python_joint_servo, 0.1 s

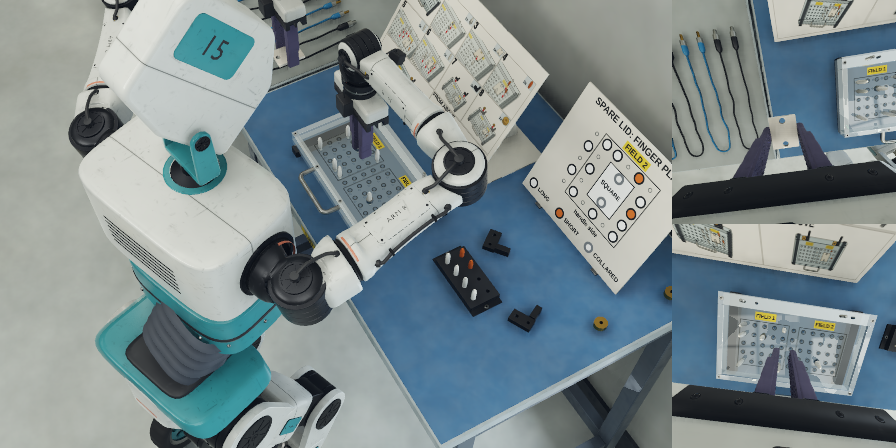R joints 102 18 -88 93 -78 95 -83, 435 -32 95, -1 0 -100, -36 -93 0, 18. L joints 102 41 -86 84 -82 103 -157, 514 242 128, 0 0 -100, -36 -93 0, 47. Torso joints 290. Base. Camera -398 -762 1402, 41 40 -82, 66 -75 -4
right.servo_j([1.774, 0.309, -1.541, 1.625, -1.367, 1.654, -1.446])
right.gripper.move(0.018)
left.servo_j([1.785, 0.716, -1.506, 1.463, -1.429, 1.796, -2.743])
left.gripper.move(0.047)
torso.move(0.290)
base.move(0.000, 0.000, 0.000)

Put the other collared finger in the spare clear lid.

right.servo_j([1.763, 0.196, -1.549, 1.460, -1.392, 1.646, -1.500])
left.servo_j([1.785, 0.716, -1.505, 1.463, -1.428, 1.796, -2.744])
left.gripper.move(0.037)
